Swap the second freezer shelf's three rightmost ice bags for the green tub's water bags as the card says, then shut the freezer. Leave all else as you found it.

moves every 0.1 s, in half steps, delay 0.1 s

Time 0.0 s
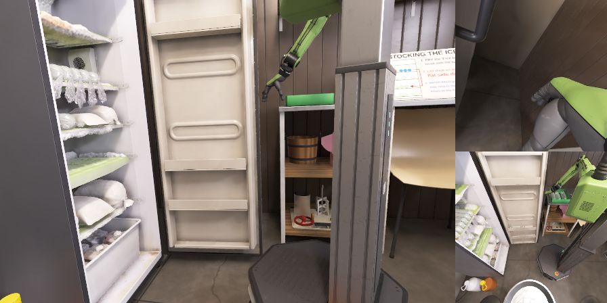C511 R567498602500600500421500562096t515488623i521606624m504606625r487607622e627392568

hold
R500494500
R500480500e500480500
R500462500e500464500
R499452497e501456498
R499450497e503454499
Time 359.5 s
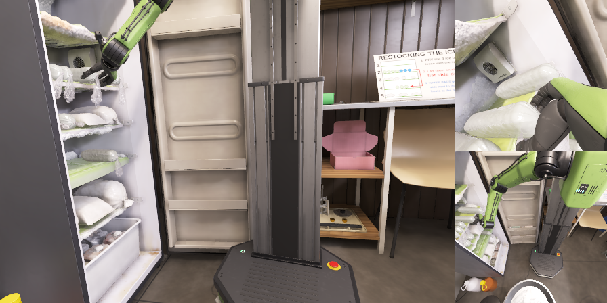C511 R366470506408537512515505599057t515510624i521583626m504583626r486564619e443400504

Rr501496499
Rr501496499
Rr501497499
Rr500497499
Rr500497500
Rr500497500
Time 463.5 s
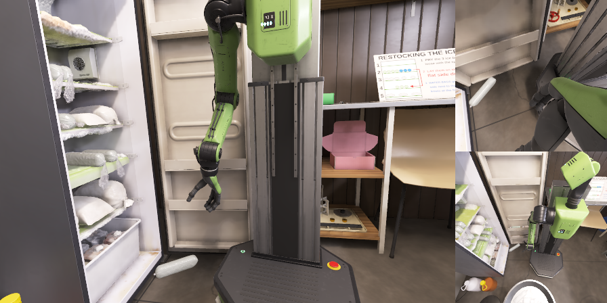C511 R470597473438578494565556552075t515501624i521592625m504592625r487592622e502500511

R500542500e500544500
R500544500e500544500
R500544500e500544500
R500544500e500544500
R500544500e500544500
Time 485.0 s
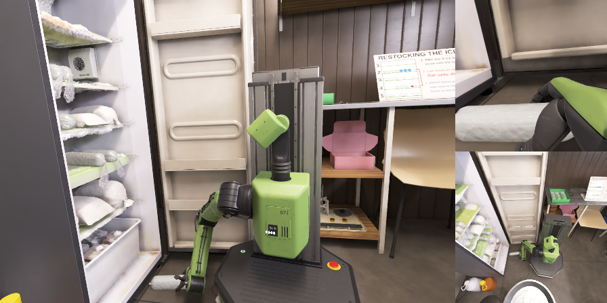C511 R434717515439572532528482594065t515507625i521587626m504587625r488587622e472635520

R494502471500514513500m500499500
R491504469500514513500
R490504472498514515500m500498500r499497500
R487506470499516517500
R485506471499516517500m500496500
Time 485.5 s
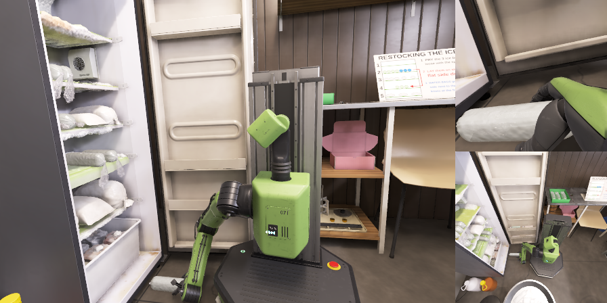C511 R432716509436565541541484590065t515507625i521587626m504588625r490590621e472642514

R481508470499516517500r497494500
R478508473497516520500r497493501
R480510481i500499500m500495500r496491501
R483510490494506514500r495490502
Ri499498500r494489502
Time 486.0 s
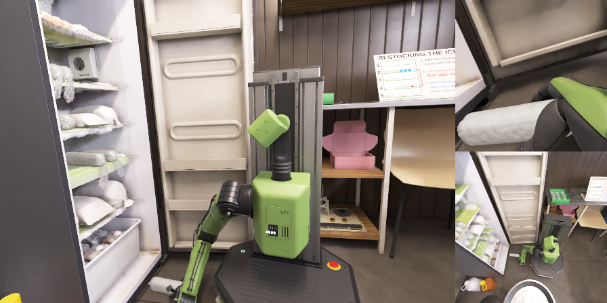C511 R431716505437560548549484586065t515507625i521587626m505588626r492591620e472647508

R484508494m499494500r494488502
Rm499494499r494487502
Rr494486502
Rm499494499r493486502
R485506500491500513500t500498499i500502499m498497499r492488503
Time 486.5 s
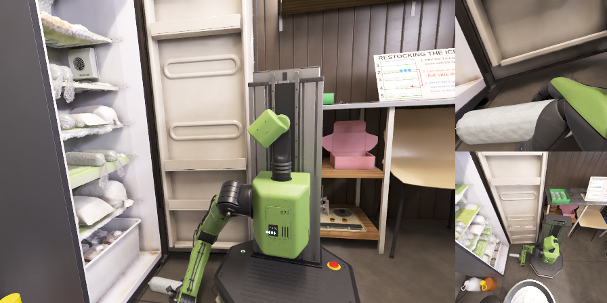C511 R431716505437561548549483586064t515507625i521586626m504587625r490590620e472647508

R487502506492496509500r492488503
R489498512491490505500t500498500
R490496517490486501500i500501500m500498499r494489502
R490494517489484499500i500501501m501499500r495491501
R490494515491482496500m501503501r497495500
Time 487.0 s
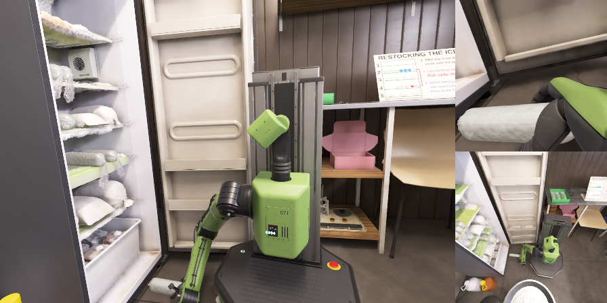C511 R431717506436567538538485591067t515505624i521589625m503585624r483580624e472642513

R493494510493486496500
R498496507m501503500r502507499
Rr504510499
Rm500501500r504509499
Rr504505499
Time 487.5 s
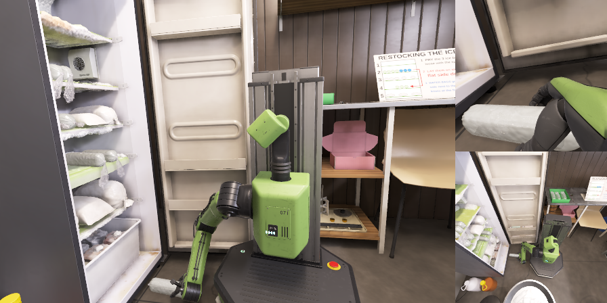C511 R431716507435569531532488594069t515505625i521589626m504589625r485587622e471639516

hold
hold
R498500501
hold
R498500501
hold
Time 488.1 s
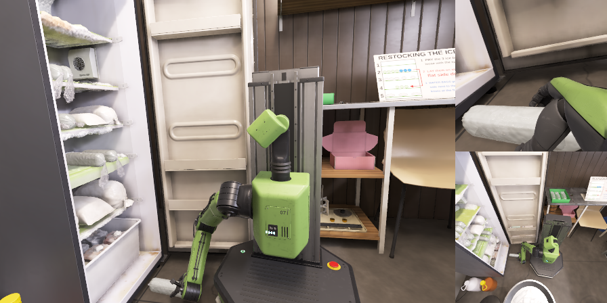C511 R430716508435569532532488594069t515505625i521589626m504589625r487589622e471639516

hold
Rt500504500i500497500m500496500r500496500
Ri500496500m500495500r500495500
R500502500t500504500m500495500r500495500
R500502500498498499500t500504500i500496500m500495500r500495500
R500502500t500504500i500496500m500495500r500495500
R500500500500500500500t500504500i500496500m500495500r500495500
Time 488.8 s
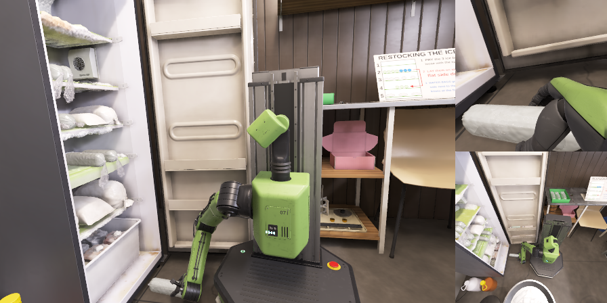C511 R430716508435570530531488594057t515510625i521583626m504582625r487582622e471638517

Rt500504500i500495500m500495500r500495500
Rt500504500i500495500m500495500r500495500
Rt500504500i500495500m500495500r500495500
Rt500504500i500495500m500499500r500495500
Rt500504500i500495500r500495500
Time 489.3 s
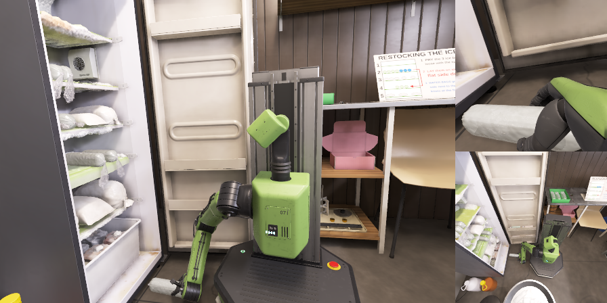C511 R430716508435570531532488594046t515515625i521576626m504577626r487573622e471639516

Rt500506499m500497499r500499500
Rt501520496i500489498m500493498r500497499
Rt503533491i500482496m500489497r500495499
Rt503536489i500480495m501488497r501494499
Rt503537488i500478494m501486497
R500500500r501494499
Rt503537488i499478494
hold
R502496499
R504490501501502504500
R507488502502504506500
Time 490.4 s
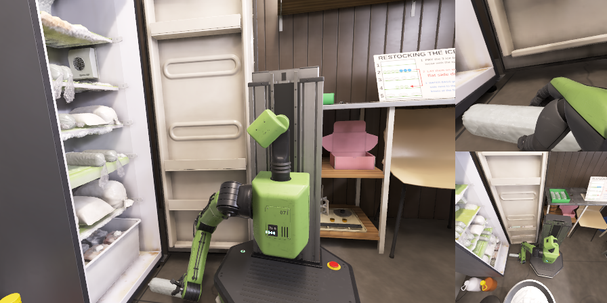C511 R431716508435569531532488594042t515517624i521574625m504574626r488573622e471638517

R507486504502504506500
R506486505502504506500
R506486505
R506484505504504505500
R506482505504504505500
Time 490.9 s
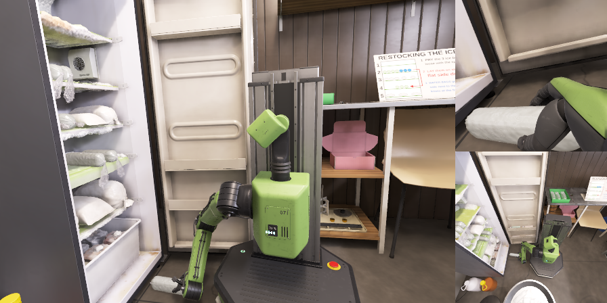C511 R432713509433566534536488593042t515517624i521574625m504574625r488572622e471638517

R504484505504504507500
R504486505502504508500
R504486505502504508500
R504486505504504505500
hold
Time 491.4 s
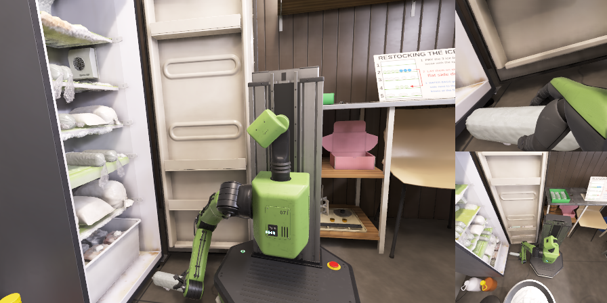C511 R433710510431562538539488591042t515517624i521574625m504574625r488572622e471637518

hold
R500496500501500502500
hold
hold
R500492500e499492502
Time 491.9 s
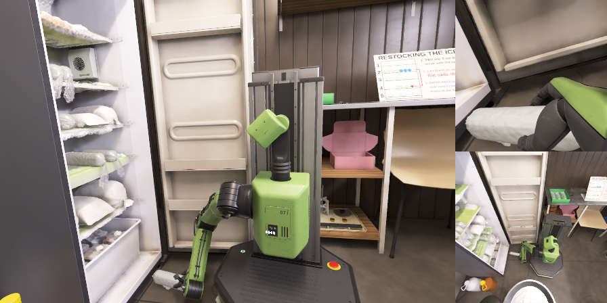C511 R433710510431562539540488591042t515517624i521574625m504574625r488572622e471637518

R500482500e499482502
R498468501e498468501
R498458501e498458501
R498448501e497452503
R500440500e495446506
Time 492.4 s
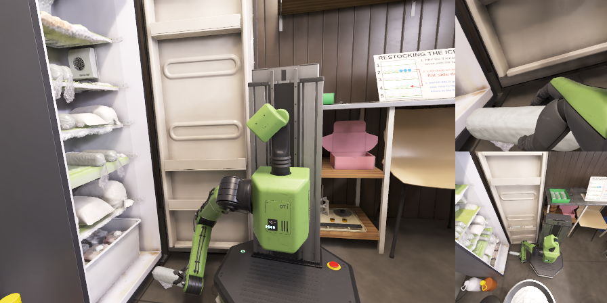C511 R433702510431561538540488591042t515517624i521574625m504574625r488572622e471630518

R498440501e497446503
R498448501e499450502
R498450501e498452501
R500450500e499452502
R500446500e499450502
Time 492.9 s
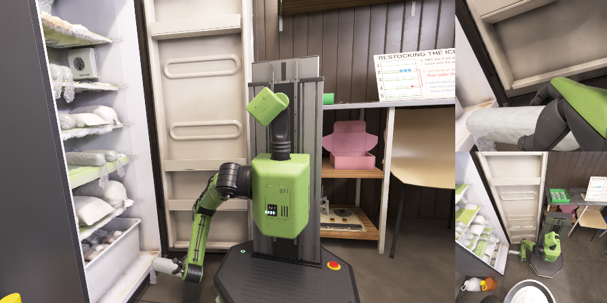C511 R433689510431561538540488591042t515517624i521574625m504574625r488572622e471617518

R498448501e499450502
R498448501e499450502
R498448501e499450502
R500448500e499450502
R500448500e499450502
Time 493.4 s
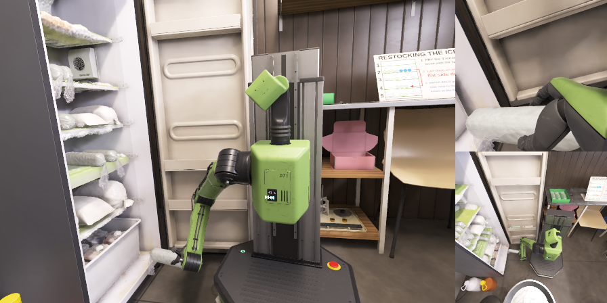C511 R433676510431561538540488591042t515517624i521574625m504574625r488572622e471604518

R498448501e499450502
R498448501e499450502
R498448501e499450502
R500450500e499452502
R500456500e502456499
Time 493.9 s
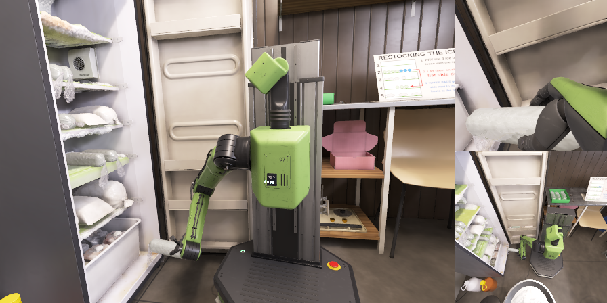C511 R433663510431561538540488591042t515517624i521574625m504574625r488572622e471592518

R500468500e501464498
R500480500t504538487m500488496r500495499e500478500
R500490500e500490500
hold
hold
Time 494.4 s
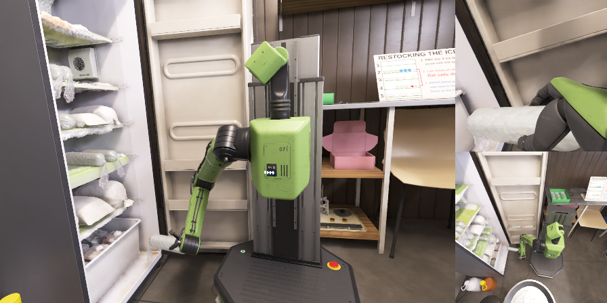C511 R433660510431562539540488591042t515517624i520575625m503574625r487572622e471587518

hold
R500492500
R500488500e501488502
R500480500e500480500
R500472500e500472500
R500466500e500466500
